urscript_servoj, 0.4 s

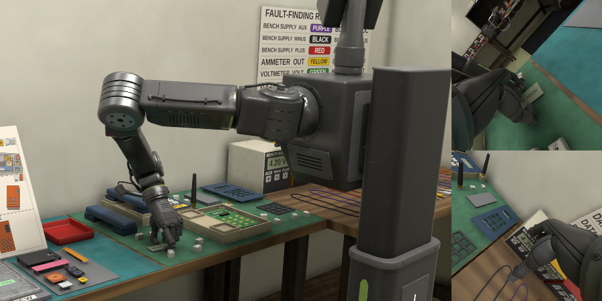R joints 97 85 -99 136 62 -61 48, 427 -280 168, 0 0 -100, 98 17 0, 81, tips 13 -10 103, 18 89 104, 3 90 105, -11 90 102, -24 88 86. L joints 99 51 -137 108 111 -77 -142, 329 290 -2, 0 0 -100, 99 -11 0, 18, tips 14 -18 91, 14 -60 92, 5 -37 63, -8 -34 56, -18 -33 50. Torso joints 694. Base. Camera -717 1120 526, 70 -68 -21, -69 -72 5
servoj([1.6964, 1.4922, -1.7303, 2.3701, 1.0889, -1.0625, 0.8314]) # right
rq_move(0) # right
set_thumb([0.013, -0.010, 0.103]) # right
set_index([0.018, 0.089, 0.104]) # right
set_middle([0.003, 0.090, 0.105]) # right
set_ring([-0.011, 0.090, 0.102]) # right
set_little([-0.024, 0.088, 0.086]) # right
servoj([1.7334, 0.8948, -2.3968, 1.8859, 1.9341, -1.3504, -2.4845]) # left
rq_move(199) # left
set_thumb([0.014, -0.018, 0.091]) # left
set_index([0.014, -0.060, 0.092]) # left
set_middle([0.005, -0.037, 0.063]) # left
set_ring([-0.008, -0.034, 0.056]) # left
set_little([-0.018, -0.033, 0.050]) # left
set_torso([0.694])
set_base([0.000, 0.000, 0.0000])

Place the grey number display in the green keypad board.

servoj([1.7326, 0.8944, -2.3968, 1.8849, 1.9336, -1.3495, -2.4853]) # left
rq_move(212) # left
set_thumb([0.014, -0.019, 0.090]) # left
set_index([0.014, -0.056, 0.091]) # left
set_middle([0.005, -0.037, 0.062]) # left
set_little([-0.017, -0.033, 0.050]) # left
